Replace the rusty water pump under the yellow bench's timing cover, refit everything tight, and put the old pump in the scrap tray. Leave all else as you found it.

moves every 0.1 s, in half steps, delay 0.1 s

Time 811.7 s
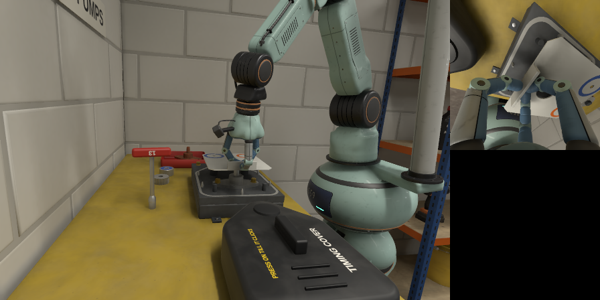C512 R514545413498598519482481597001t500487632i505504633m495504632e566422436

R500504500503500499500
hold
hold
R502508501
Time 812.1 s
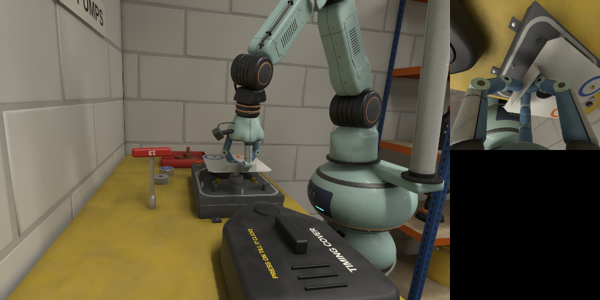C512 R514546413498598520482480596001t500487632i505504633m495504632e565423435

R502518501
R500520500
R498520499
R500520500
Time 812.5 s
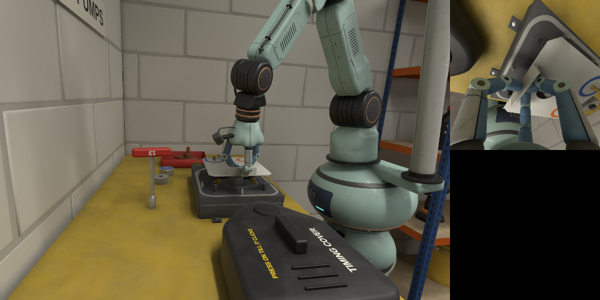C512 R514550413498598520482480596001t500487632i505504633m495504632e564424434

R502520501
R500520500
R500516500
R500508500
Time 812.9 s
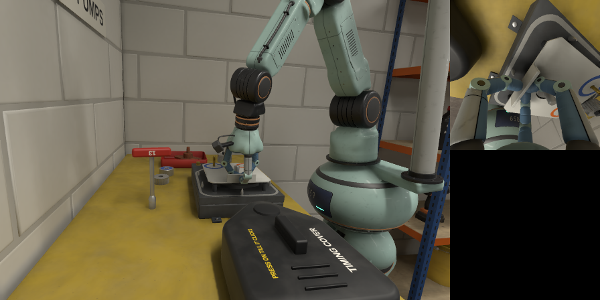C512 R514554413498598520482480596001t500487632i505504633m495504632e561426433

hold
hold
R500500500500500500500t500518485i476485473m522486474
R500498500t500508492i489493486m510493487
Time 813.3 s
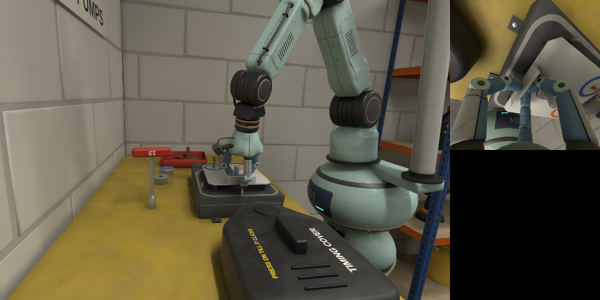C512 R514555413498598520482480596001t500487632i505504633m495504632e561426433

Rt500496499i507503498m494503498
Rt500492501i513507500m487506500
Rt500491502m488506502
Ri509505502
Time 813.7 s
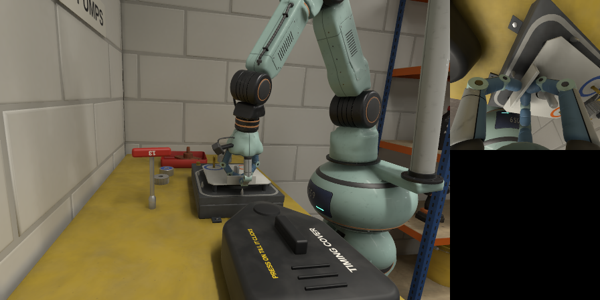C512 R514555413498598520482480596014t500482632i512507631m488507631e561426433

Rt500498500
hold
Rt500501500i501500500
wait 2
R500486500
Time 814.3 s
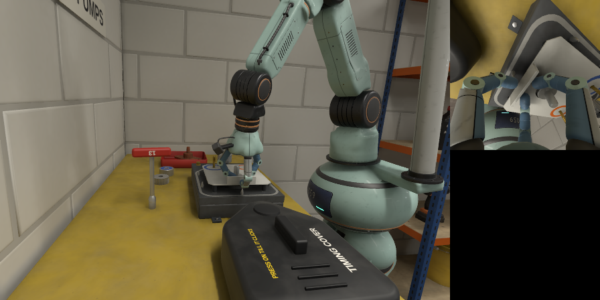C512 R514555413498598520482480596026t500479633i518511633m482510633e561426433

R500470500
R500460500
R500456500
R500436500498500499500
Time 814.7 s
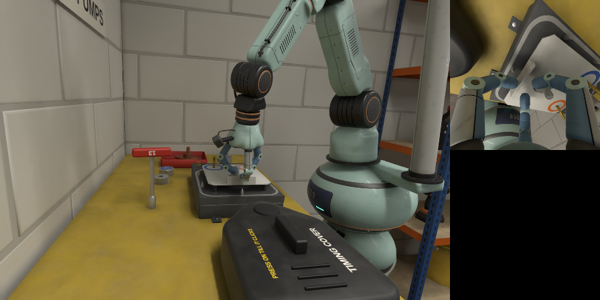C512 R514548413498598520482480596026t500479633i518511633m482510633e565423435

R498414503496500499500
R485400514494500498500
R466404528494500498500
R438438547494500498500
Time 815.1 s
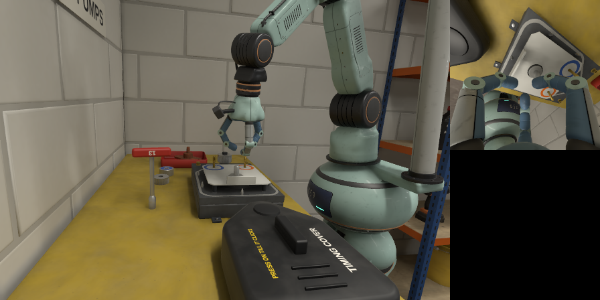C512 R512529415498599516482484597026t500479633i518511633m482510633e574417443

R414472565494500498500
R404492572496500499500
R403496574496500499500
R405496575496500499500
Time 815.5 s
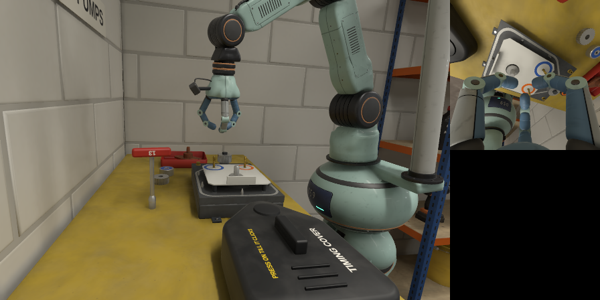C512 R494523429500599511482489598026t500479633i518511633m482510633e565421447

R402498576494500501500
R402498576496500502500
R405498575497500501500
R405496575494500501500
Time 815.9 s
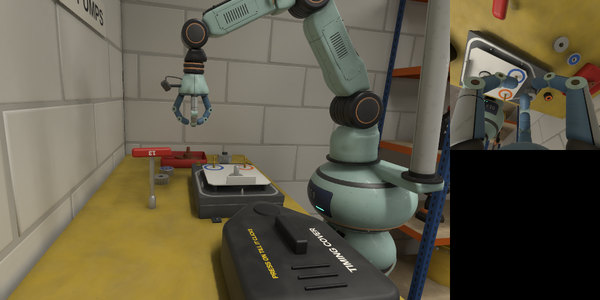C512 R472522446500600507482493598026t500479633i518511633m482510633e550429452

R406498574494500501500
R411506570494500501500
R418516563
R446530540497500501500
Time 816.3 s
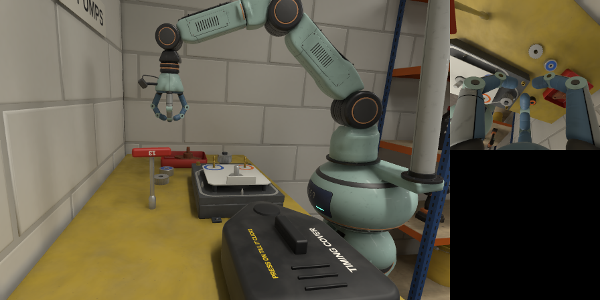C512 R452522461501600502482498598026t500479633i518511633m482510633e535444459

R477538516497500501500
R495526504
hold
hold
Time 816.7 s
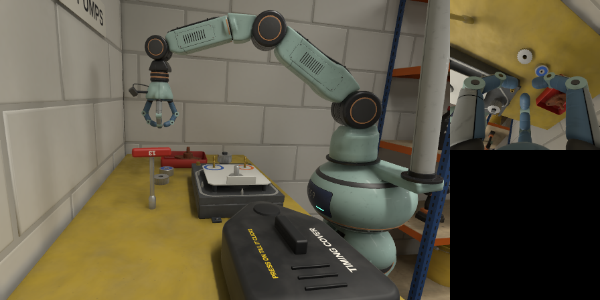C512 R447528465501600501482500598026t500479633i518511633m482510633e531448460

hold
hold
Rt500493506i506503506m493504506
Rt500478513i522513515m477513515
Rt500459515i538522515m462522515
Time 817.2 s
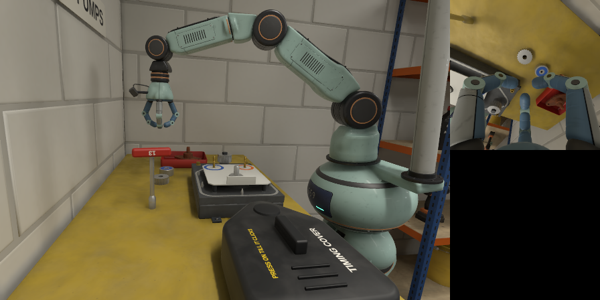C512 R447528465501600501482499598033t500475636i521512636m479512636e532448460

Rt500450509i545526508m456526508
Rt500464502
Rt500477497i519511497m481511497
hold
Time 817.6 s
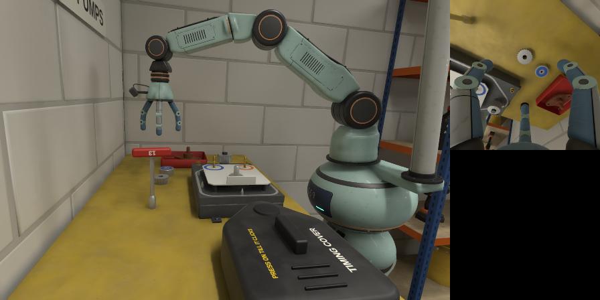C512 R447528465501600501482499598136t500425648i566538648m434538648e532448460

hold
hold
Rt500509501i495497500m504497500
Rt500516504i485491504m515491504
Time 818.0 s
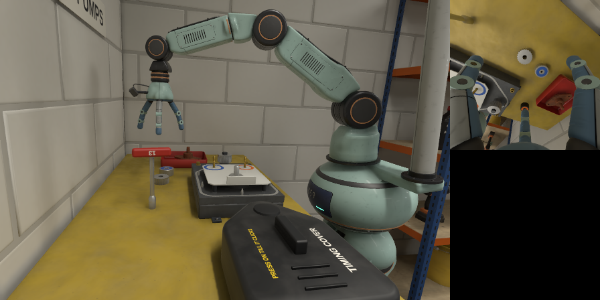C512 R447528465501600501482499598142t500418646i571541647m429541647e532448460

Rt500515504i484491504m515491504
Rt500514503i484491503m515491503
Rt500509500i489493500m511494500
Rt500507499i491495499m509495499
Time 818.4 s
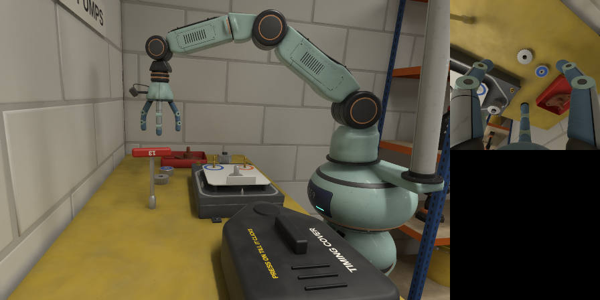C512 R447528465501600501482499598109t500436651i553531650m446531650e532448460

Rt500507499i493496499m508496499
Rt500509498i492496498m508496498
Rt500512498i493496498m508496498
Rt500510497i494497497m506496497
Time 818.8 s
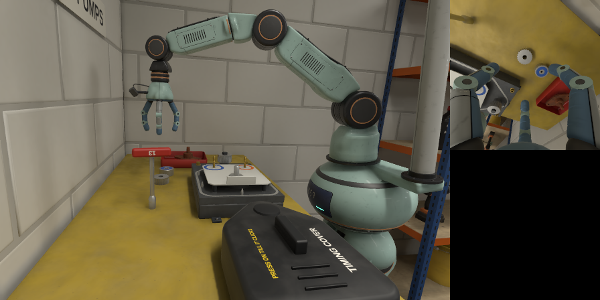C512 R447528465501600501482499598087t500447649i543525649m456526649e532448460

hold
Ri499499499
R500504500
R500522500
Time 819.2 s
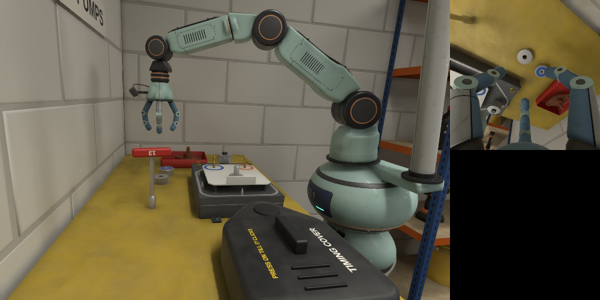C512 R447528465501600501482499598074t500455646i539523646m461522646e532448460

R500542500
R500556500
R500564500
R500566500
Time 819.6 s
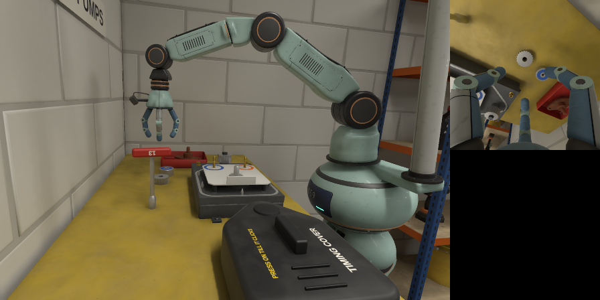C512 R447536465501600501482499598074t500455646i539522646m461522646e530450460

R502566501
R502566501
R500564500
R500566500
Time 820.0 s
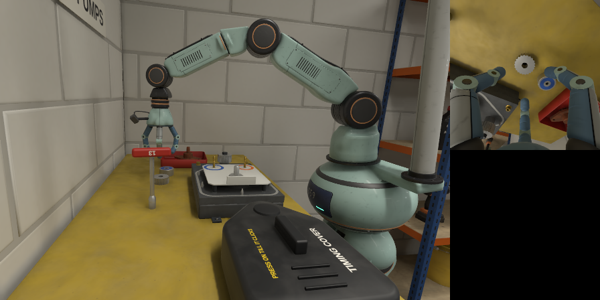C512 R448553465501600501482499598074t500455646i539522646m461522646e526457460

R500564500
R501562498
R503558499
R502550501
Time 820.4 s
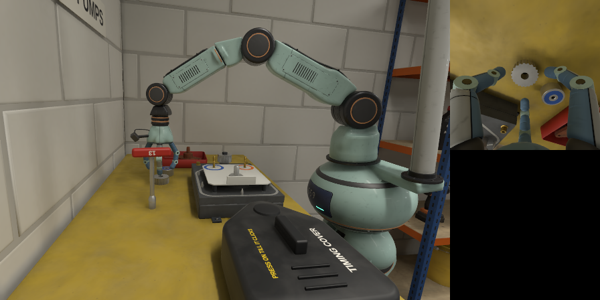C512 R448567465501600501482499598074t500455646i539522646m461522646e523463460

R499540502
R500522500
R500506500
hold
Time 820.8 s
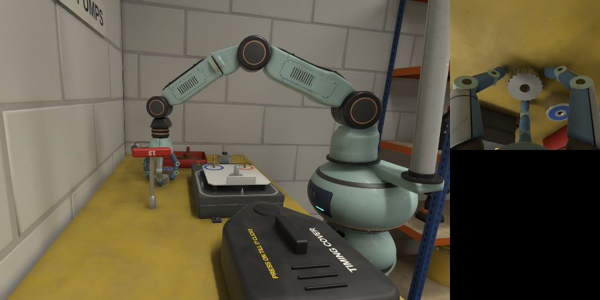C512 R448574465501600501482499598074t500455646i539522646m461522646e521466460

hold
R500500500t500506500i495497500m505497500
Rt500512500i490494500m510494500
Rt500512500i490494500m510494500
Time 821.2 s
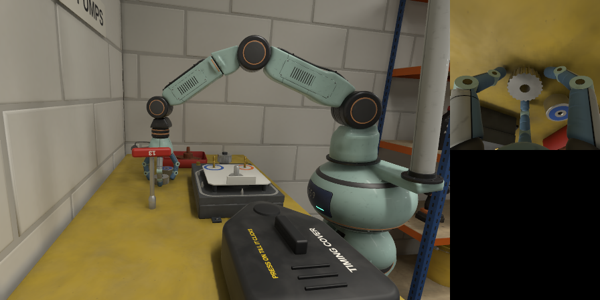C512 R448574465501600501482499598069t500458646i537521646m463521646e521466460

Rt500512500i490494500m510494500
Rt500504499i495497499m505498499
Rt500517494i479488491m521488491
Rt500530486i463479478m536479478
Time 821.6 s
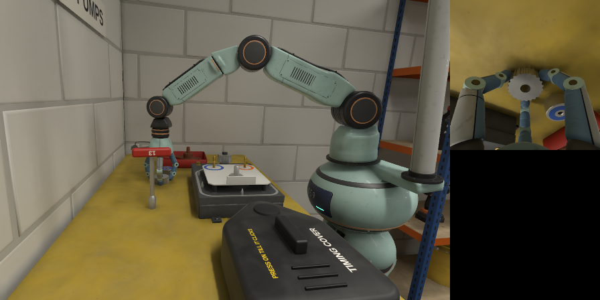C512 R448574465501600501482499598051t500467646i530517646m471517646e521466460

Rt500536480i457475469m542475469
Rt500535481i458476470m542476470
Rt500534482m542476471
Rt500533483
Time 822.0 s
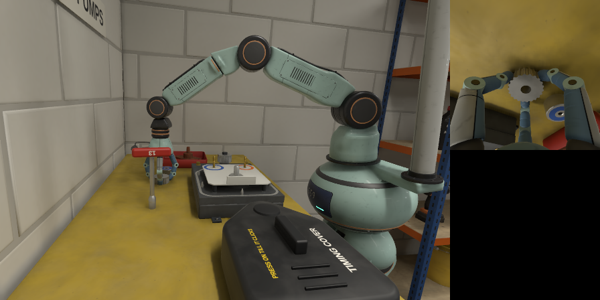C512 R448574465501600501482499598048t500470645i529516646m472517645e521466460

Rt500532483
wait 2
Ri457478470
hold
R500494500
R500474500
R500450500
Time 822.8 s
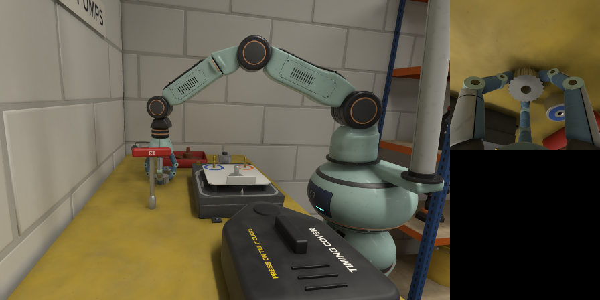C512 R448574465501600501482499598048t500470645i529516646m471517645e521466460

R502416501
R502390501
R501376498
R501374498
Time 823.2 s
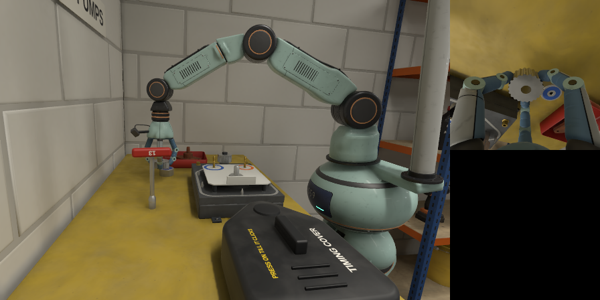C512 R448553465500600501482499598048t500470645i529516646m471517645e528454460

R506372495
R520384489
R553416469
R587454448i457479470m542475470
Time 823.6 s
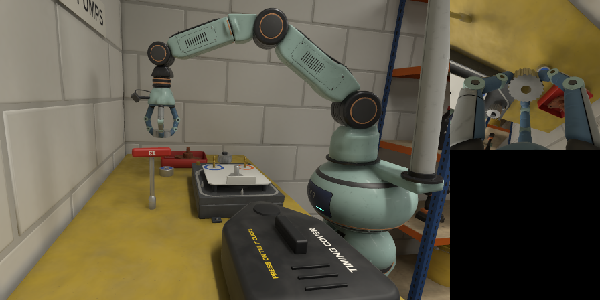C512 R451527463500600501482499598048t500470645i529516646m471517645e537441458

R603480438
R609494434
R610500435
R610500435498500499500
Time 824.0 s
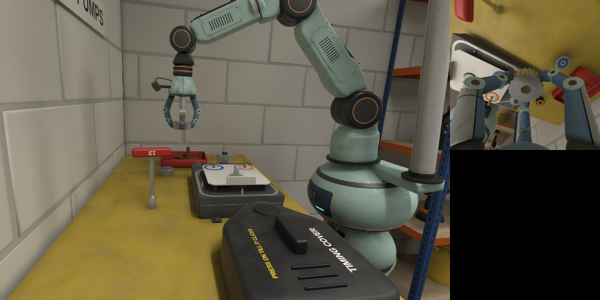C512 R474524449500600501482499598048t500470645i528517646m471517645e556425453

R609498434
R610500432
R607504435
R602516439
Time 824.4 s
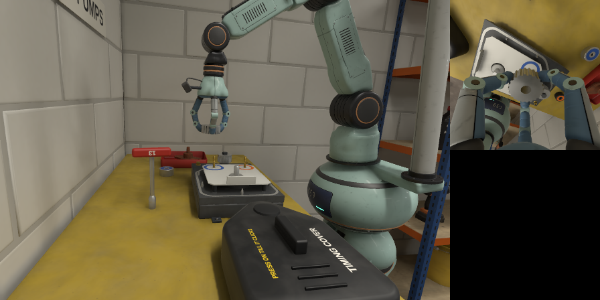C512 R498524435500600501482499598048t500470645i528517646m471517645e573417450

R575552454
R544584472
R516584487
R504562498
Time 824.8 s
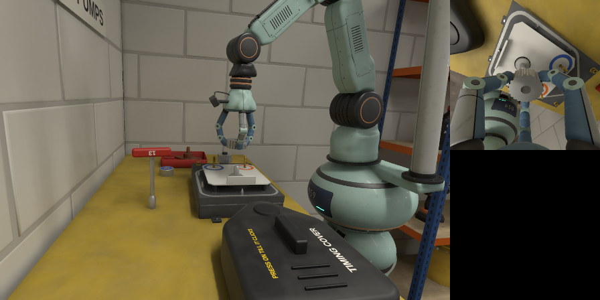C512 R512537427500600501482499598048t500470645i528517646m471517645e572417448

R502530501
hold
hold
hold
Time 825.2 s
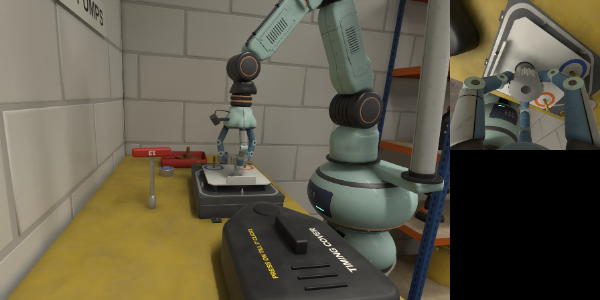C512 R512543426500600500482500598048t500470645i528517646m471517645e570418447

hold
hold
R499504497503500499500
R498508496
R498508496
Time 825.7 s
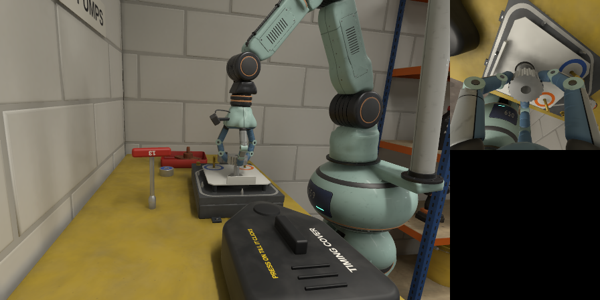C512 R512544426501600502482499598048t500470645i528517646m471517645e569419446

R498508499
R500508500
R500508500
hold
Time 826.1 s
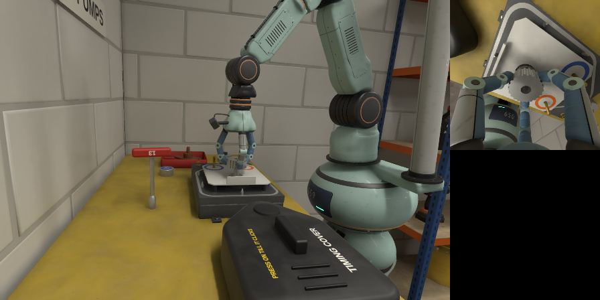C512 R512545426501600502482499598048t500470645i528517646m471517645e568420446

hold
Rt500531484i457479470m543476470
hold
R500500500
R500508500
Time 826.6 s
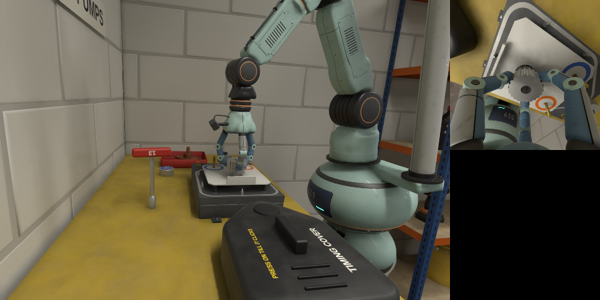C512 R512546426501600502482499598048t500470645i528517646m471517645e567420446

R500514500
R500518500
R500518500
R500518500
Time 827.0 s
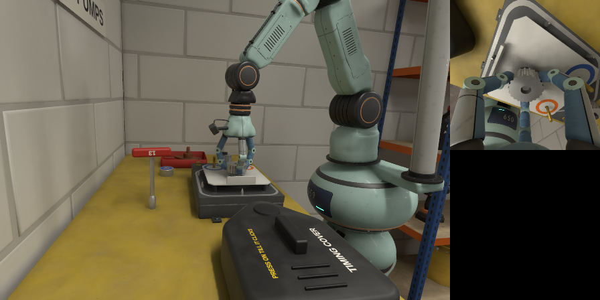C512 R512550426501600502482499598048t500470645i528517646m471517645e565421445

R500514500
R500508500
Rm544477469
hold
hold
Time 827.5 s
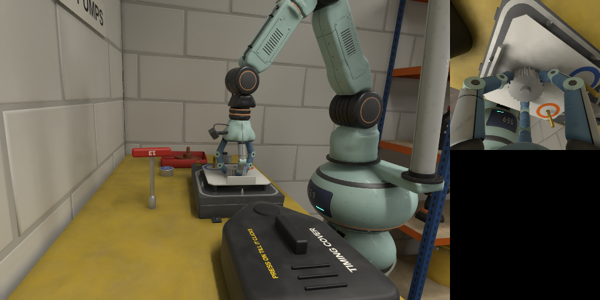C512 R512552426501600502482498598048t500470645i528517645m471517645e563422444

Rt500517494i475488489m525487489
Rt500499500i499500500m500499500
Rt500498500i501501500m498501500
Rt500496500i503502500m497501500
Rt500492500i507504500m494503500
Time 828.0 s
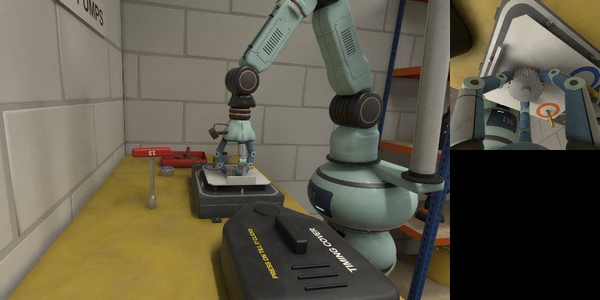C512 R512552426501600502482498598053t500467645i530518646m468518646e563422444

R500502500t500489501i508504501m493504501
Rt500492501m495503501
Ri503501501m498501501
hold
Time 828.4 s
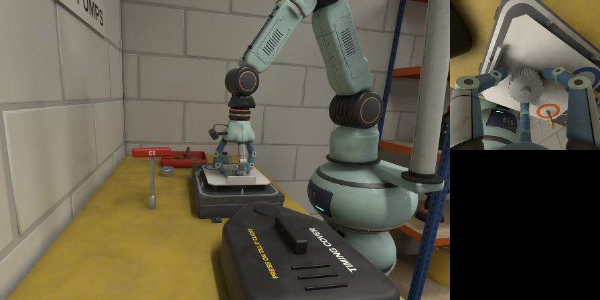C512 R512552426501600502482499598071t500457646i538522647m462521647e563422444

hold
R500474500
R498448503
R482424519
R460418538
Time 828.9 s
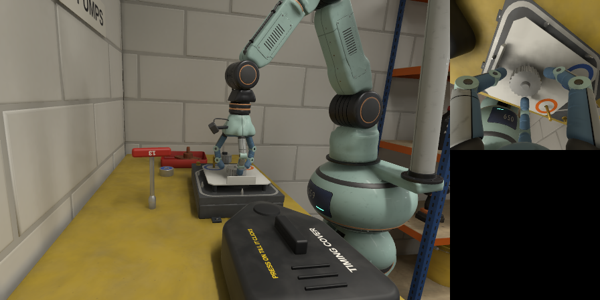C512 R511544427501600502482499598070t500457646i538522647m463521647e569419447

R434446561
R413482581
R404498590
R404500590
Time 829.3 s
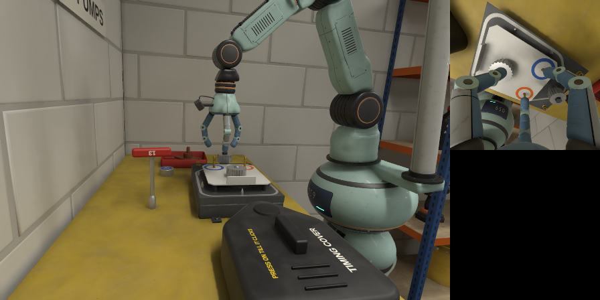C512 R495534441501600501482499598070t500457646i538522647m463521647e563421452

R406502591
R403502591
R403502591
R403502591
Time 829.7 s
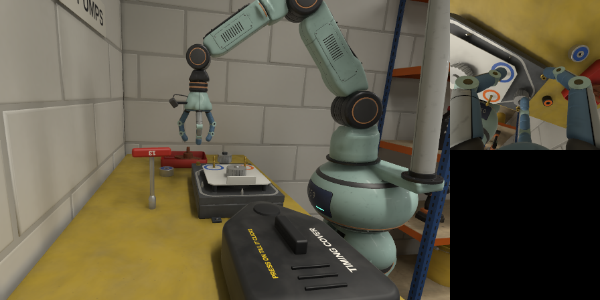C512 R475534461501600501482499598070t500457646i538522647m463521647e548431459

R406502591
R407506589501500503500
R418530577
R433562563
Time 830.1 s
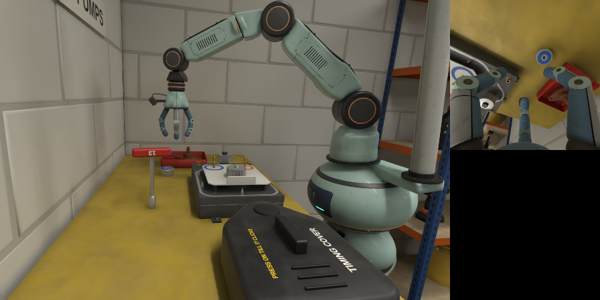C512 R454536481501600501482500598070t500457646i538522647m463521647e533447468

R458594537
R485612511
R498598499
R501570496
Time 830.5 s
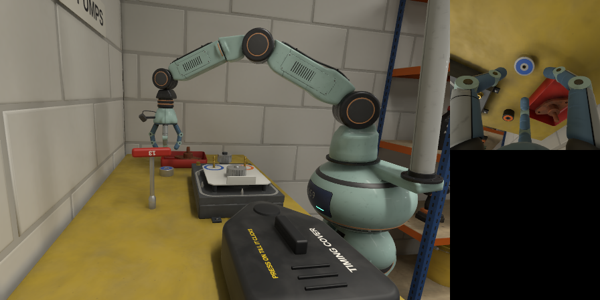C512 R447556488501600501482499598070t500457646i538522647m463521647e525461471

R499534497499500502500
hold
hold
hold
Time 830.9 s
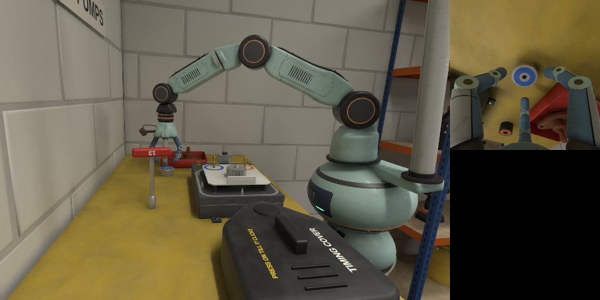C512 R447562487501600500482500598070t500457646i538522647m463521647e524463471

R503514502
R506530502
R504536501
R502536501
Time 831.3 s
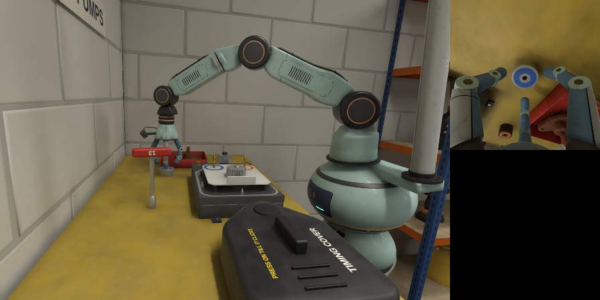C512 R448567488500600500482500598070t500457646i538522647m463521647e523465472

R500534500
R500528500
R500516500
hold
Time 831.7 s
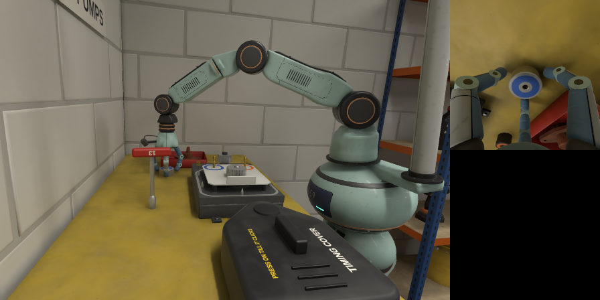C512 R448573488501600500482500598070t500457646i538522647m463521647e522468472

hold
Rt500505501i495497500m506497500
Rt500512501i489494500m511494500
Rt500512500i489494499m511494499
Rt500503499i498498499m502499499
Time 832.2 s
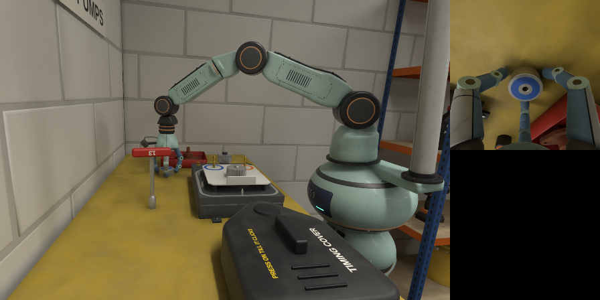C512 R448573488500600500482500598056t500464647i532519647m469518647e522468472

Rt500512496i485491495m515492495
Rt500526489i468481483m532482483
Rt500538480i456474468m544475468
Ri456474468
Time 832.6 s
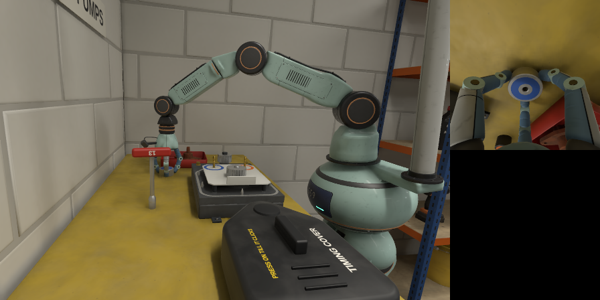C512 R448574488500600500482500598049t500468646i529517646m473516646e521468472

Rm541476470
hold
hold
hold
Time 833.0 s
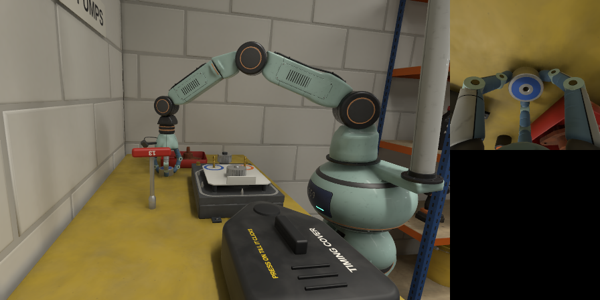C512 R448574488500600500482500598048t500469645i529518646m473515645e521468472

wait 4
R500494500
R500476500
R500454500
R502422501
